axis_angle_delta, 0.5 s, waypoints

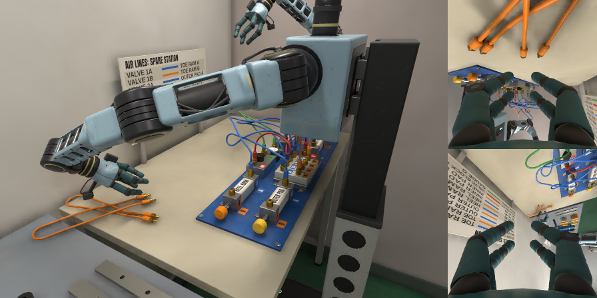R 398 -229 461, 32 56 -77, -87 50 0, 26, tips 19 -21 131, 19 21 131, -19 21 131, -19 -21 131. L 467 296 82, -37 -70 -61, 89 -46 0, 26, tips 18 21 131, 19 -21 131, -19 -21 131, -19 21 131. Base. Camera -110 765 495, 47 -78 -40, -86 -51 -2

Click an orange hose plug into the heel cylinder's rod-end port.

right position: 0.0 0.0 0.0; rotation: 0.77 -0.63 0.05 0.1; gripper: 2.6; index: 0.0 0.0 0.0; middle: 0.0 -0.1 0.0; ring: 0.0 0.0 0.0
left position: -0.3 -1.0 -2.6; rotation: 0.39 -0.58 -0.72 0.7; gripper: 0.6; thumb: 0.0 -0.2 0.0; index: 0.0 0.3 0.0; middle: 0.0 0.3 0.0; ring: 0.0 -0.2 0.0
base: 0.0 0.0 0.0
